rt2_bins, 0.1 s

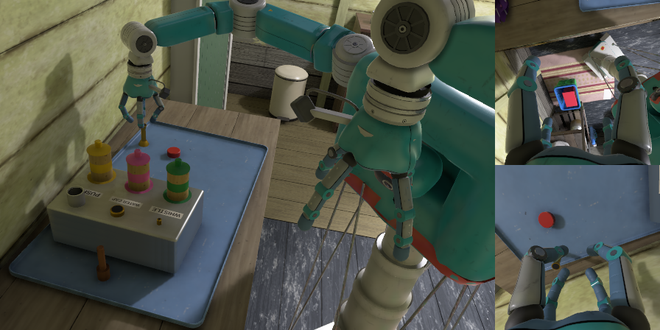R 472 -548 135, 0 0 -100, 95 -31 0, 41, tips 0 -27 123, 27 0 123, 0 27 123, -27 0 123. L 391 154 383, -1 0 -100, 0 -100 0, 126, tips 0 73 123, 73 0 123, 0 -73 123, -73 0 123. Base. Camera 701 406 679, -42 -71 -57, -89 44 12

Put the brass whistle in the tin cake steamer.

0 124 113 120 128 128 128 173 128 128 128 128 128 128 128 128 128 128 128 128 128 128 128 128 128 128 0 128 128 128 128 128 128 128 128 128 128 128 128 128 128 128
